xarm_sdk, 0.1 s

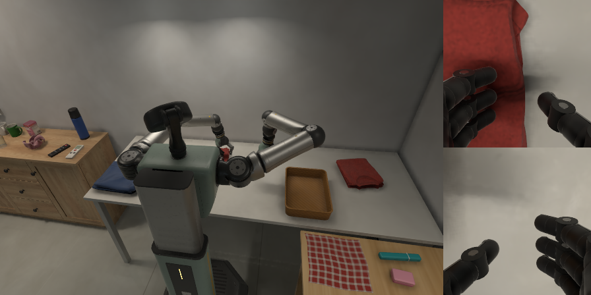R 464 -335 149, -1 8 -100, -15 99 8, 35, tips 0 -27 145, 23 25 146, 0 26 146, -23 26 147. L 667 -69 49, 5 -21 -98, -3 -98 21, 39, tips 0 29 145, 23 -28 147, 0 -28 147, -23 -28 147. Base. Camera -712 -354 1108, 79 18 -58, 18 -98 -7
right.set_servo_cartesian([463.8, -334.6, 149.2, 175.4, 0.3, -171.6])
right.set_gripper_position(234)
right.move_thumb(0.0, -26.7, 144.5)
right.move_index(23.0, 25.2, 146.3)
right.move_middle(0.0, 25.7, 146.3)
right.move_ring(-23.0, 26.0, 146.8)
left.set_servo_cartesian([666.8, -69.1, 48.6, 167.8, -3.1, -1.2])
left.set_gripper_position(265)
left.move_thumb(0.0, 29.3, 144.9)
left.move_index(23.0, -28.1, 146.7)
left.move_middle(0.0, -27.7, 146.7)
left.move_ring(-23.0, -28.0, 146.7)
base.move(0.0, 0.0, 0.0)

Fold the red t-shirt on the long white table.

right.set_servo_cartesian([463.7, -334.6, 149.2, 175.4, 0.3, -171.6])
right.set_gripper_position(235)
right.move_thumb(0.0, -27.2, 144.6)
right.move_index(23.0, 25.1, 146.3)
right.move_middle(0.0, 26.0, 146.3)
right.move_ring(-23.0, 25.6, 146.6)
left.set_servo_cartesian([665.8, -68.8, 35.5, 167.8, -3.2, -1.2])
left.move_thumb(0.0, 29.5, 144.8)
left.move_index(23.0, -27.7, 146.7)
left.move_middle(0.0, -27.8, 146.6)
left.move_ring(-23.0, -27.6, 146.7)
base.move(0.0, -0.1, 0.0)
